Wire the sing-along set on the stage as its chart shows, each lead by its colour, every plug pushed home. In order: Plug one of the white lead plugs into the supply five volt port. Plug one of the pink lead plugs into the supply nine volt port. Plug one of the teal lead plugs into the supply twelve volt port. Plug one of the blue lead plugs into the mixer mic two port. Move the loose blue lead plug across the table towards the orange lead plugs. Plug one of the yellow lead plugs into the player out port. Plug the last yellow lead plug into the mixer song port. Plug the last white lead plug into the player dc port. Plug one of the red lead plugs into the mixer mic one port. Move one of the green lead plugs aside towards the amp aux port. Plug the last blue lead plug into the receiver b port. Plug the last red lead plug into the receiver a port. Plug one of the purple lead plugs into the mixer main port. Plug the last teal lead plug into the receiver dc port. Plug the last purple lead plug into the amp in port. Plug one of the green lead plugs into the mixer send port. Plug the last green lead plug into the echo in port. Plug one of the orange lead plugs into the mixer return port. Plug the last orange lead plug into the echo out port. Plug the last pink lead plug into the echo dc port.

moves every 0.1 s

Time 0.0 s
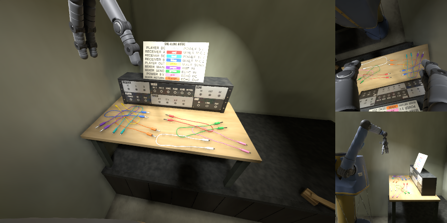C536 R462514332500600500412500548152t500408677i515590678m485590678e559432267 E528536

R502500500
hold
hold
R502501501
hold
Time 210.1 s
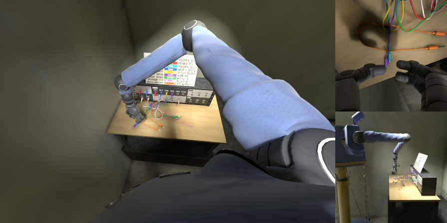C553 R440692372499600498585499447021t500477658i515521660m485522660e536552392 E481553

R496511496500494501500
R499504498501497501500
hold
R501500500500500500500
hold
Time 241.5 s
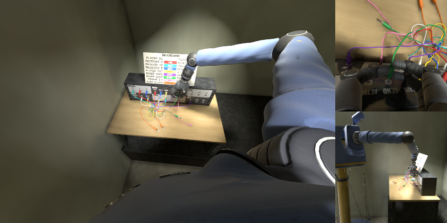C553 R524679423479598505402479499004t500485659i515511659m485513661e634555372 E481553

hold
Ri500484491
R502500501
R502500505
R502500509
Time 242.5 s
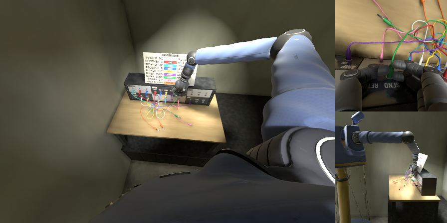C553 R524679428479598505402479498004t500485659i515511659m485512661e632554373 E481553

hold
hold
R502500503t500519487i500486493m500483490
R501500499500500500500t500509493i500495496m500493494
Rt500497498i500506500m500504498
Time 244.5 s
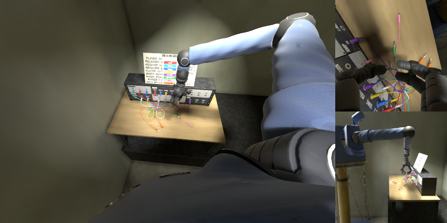C553 R523669399496600502451500413021t500478659i515521660m485521660e626543376 E481553

R501504489500455500500e494496503
R502504489500455500500e491495504
R503504488500454500500
R503504488500454500500
R503505488500454499500e488495506
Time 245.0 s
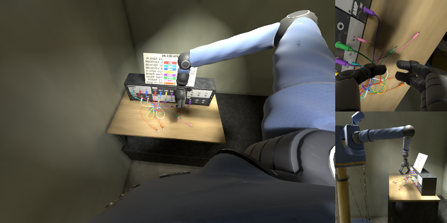C553 R523671394496600499531500405021t500478659i515521660m485521660e626541376 E481553

R502504489500455499500e486492507
R501504489500454500500e487492506
R502505490500454500500e487493506
R503507492500455500500e485495507
R503510494500455500500e484496508
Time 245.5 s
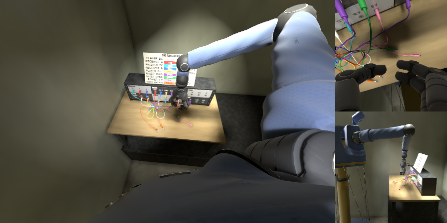C553 R524673389499600497592500460021t500478659i515521660m485521660e622537378 E481553

R502514497500455500500e482499509
R502518499500454500500e482501509
R502521502501454500500e479502510
R503524504501455500500e483508509
R503526506500456501500e488520507
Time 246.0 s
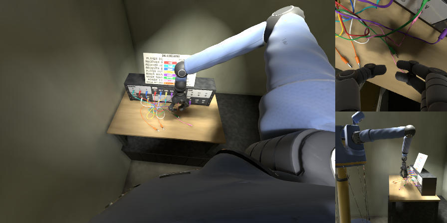C553 R524682389502600497594499533021t500478659i515521660m485521660e616539381 E481553

R504529508500459501500e493529505
R503524508501466501500
R503519505501474500500e493519504
R501512504501483500500
R502508501500491500500
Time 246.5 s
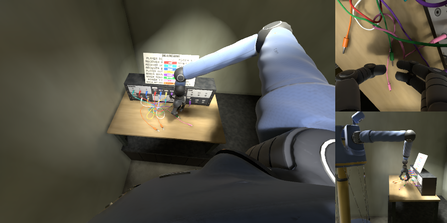C553 R525694393503600498561500579021t500478659i515521660m485521660e615550382 E481553

R501503500500496501500
hold
hold
R497506496502498501500
R491513493504495503500
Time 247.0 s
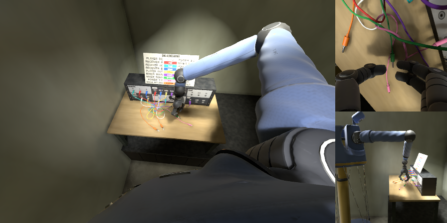C553 R523696392501600500558499582021t500478659i515521660m485521660e615551382 E481553

R486521491505493505500
R487524493505492506500
R497524504504495505500
R507522516503498503500
R510522516
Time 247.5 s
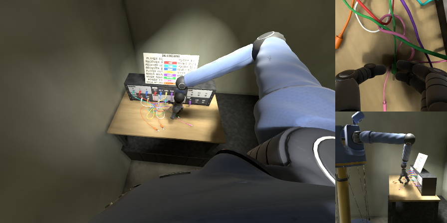C553 R521708394495600506550497586021t500478659i515521660m485521660e616559381 E481553

R506522510e492510503
R503516503e491506504
R501509500
hold
hold
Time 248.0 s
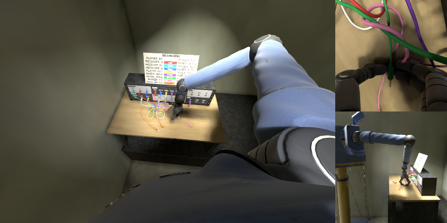C553 R522713396494600506550497586021t500478659i515521660m485521660e615561381 E481553

R502501500
Rt500505500i500496500m500496500
hold
Ri500496500m500496500
Rt500503500i500496500m500496500
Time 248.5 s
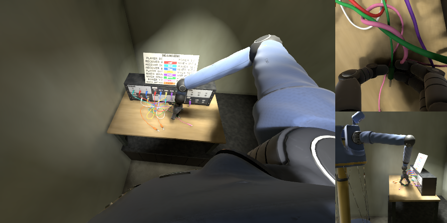C553 R522713396494600506550497586013t500482659i515518660m485517660e615562381 E481553

Rt500503500i500496500m500495500
Rt500498500i500496500m500501500
Ri500495501
R501501499
Ri500495500
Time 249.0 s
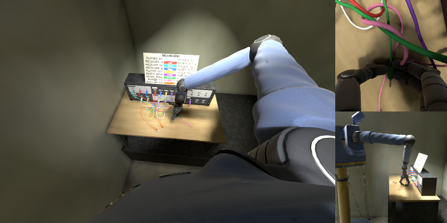C553 R522713396494600506550497586011t500481659i515512661m485517660e615562381 E481553

Ri500494499
Ri500498499
Rt500507497i500496497m500496498
Rt500512494i500492495m500491496
Rt500517491i500488493m500488494
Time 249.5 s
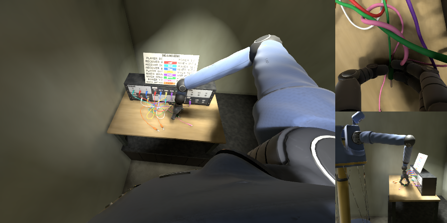C553 R522713396494600506550497586006t500483658i515509660m485515659e615562381 E481553

Rt500515492
Rm500489495
hold
Ri500487493
Rm500488495
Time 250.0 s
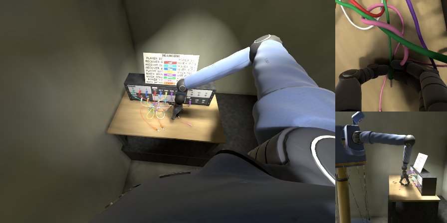C553 R522713396494600506550497586005t500484658i515509660m485515659e615562381 E481553

R501498499
R501491499
R502482497
R504473493
R505470490
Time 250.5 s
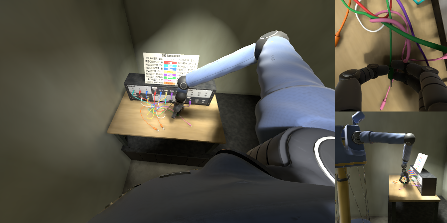C553 R522704394494600507550497586005t500484658i515509660m485515660e618558380 E481553

R505474490t500517490i500485492m500486493
R504482493t500519488i500484490m500485491
R502492497i500483490
R501499499499500500500t500516490i500486492m500487493
Rt500515491m500488494
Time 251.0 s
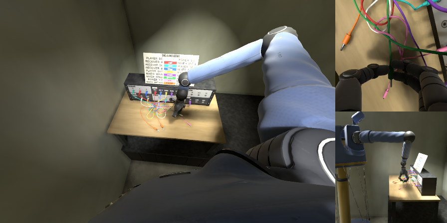C553 R523698392494600506550498586005t500485658i515509660m485515660e622553379 E481553

hold
hold
R502496498500502500500
R503489496500505500500
R504478493500510500500e498486501
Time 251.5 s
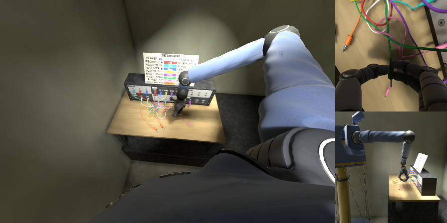C553 R523695391494600506553498585005t500485658i515509660m485515660e623552378 E481553

R505466489500517500500e499479500
R505462488499527500500t500516490m500487493
R505465490499536499500t500518489i500484491m500485492
R505475493498542499500t500520487i500482489m500484491
R504486496498543500500t500521486m500483490e490494505
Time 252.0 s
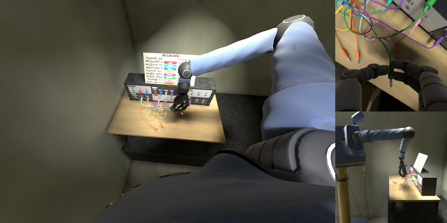C553 R526677386499600507592499539004t500485658i515509661m485515660e626544376 E481553

R504492499498544500500e488496506
R503493499499543500500e486497507
R503493499499543500500e488500506
R503493498499543500500e492499505
R505494498498544500500e493500504
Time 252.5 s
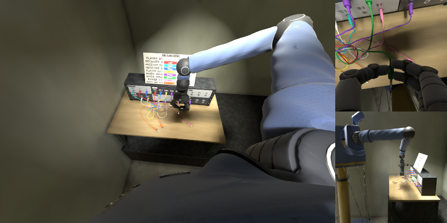C553 R527674386503600505595499469004t500485658i515509661m485515660e625544377 E481553

R504494499499543501500e494499503
R505495500499543501500e495502502
R505496500499543501500e499501501
R506497501499543501500e501503500
R506497501500542501500e500503500
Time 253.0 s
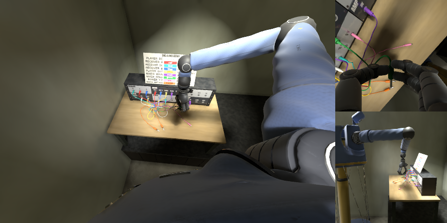C553 R529671386503600500537499407004t500485658i515509661m485515660e628545375 E481553

R506497502500543501500e500502500
R507498503500543501500e502502499
R508500503500543501500e504504498
R508501503501544501500e504505498
R508499504501543501500e504504498
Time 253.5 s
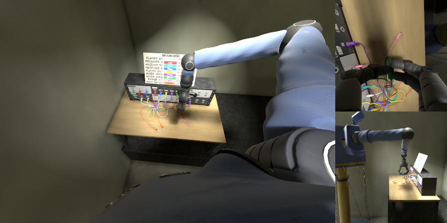C553 R532670388501600500460500408004t500485658i515509661m485515660e633547372 E481553

R508501504501543501500
R508501504501543501500
R508501504501543501500e502501499
R508501504501543501500
R508500504501543501500
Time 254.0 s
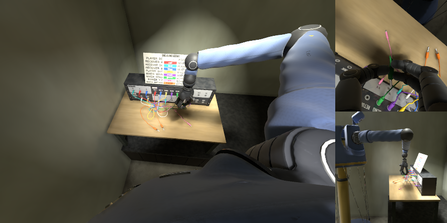C553 R535670390499600502407500464004t500485658i515509661m485515660e638549369 E481553

R507500503501539500500
R506501503501534500500e496500503
R505501502501526500500e494499504
R504500501500519500500e494500504
R503501500500511500500e495500504
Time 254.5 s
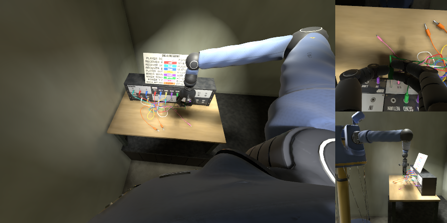C553 R537670392500600503401500514004t500485658i515509661m485515660e639551368 E481553

hold
Rt500519488m500484492
R502500500500500500500t500516490i500485491m500487493
Rt500515491i500486492m500487494
R504502501t500513492i500487493m500488494
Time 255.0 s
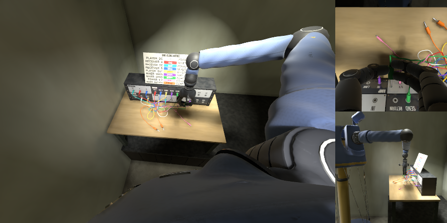C553 R537669392501600503401500515004t500485659i515509661m485515660e639550368 E481553

R508503503t500511493i500489494m500490495
R516505506t500509495i500491495m500492496
R523508510t500507496i500493496m500494497
R527510515e510501493
R528511520e509500495
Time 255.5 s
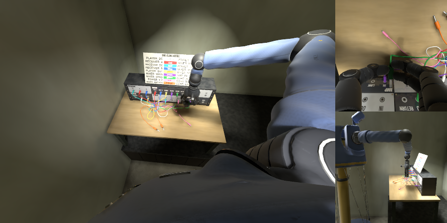C553 R547673398501600503401500515005t500484659i515509661m485515660e644552364 E481553

R524512524e503501498
R519512527t500509495i500491496m500493497
R513510525i500491495m500492496
R509508521t500510494i500490495
R506507515
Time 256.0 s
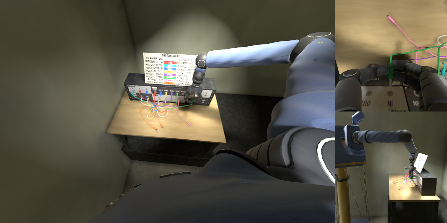C553 R554678409500600502401500515005t500484659i515509661m485515660e646553363 E481553

R505504510t500511494m500491496
R503502505i500489494m500491495
Rt500512493m500490495
hold
hold
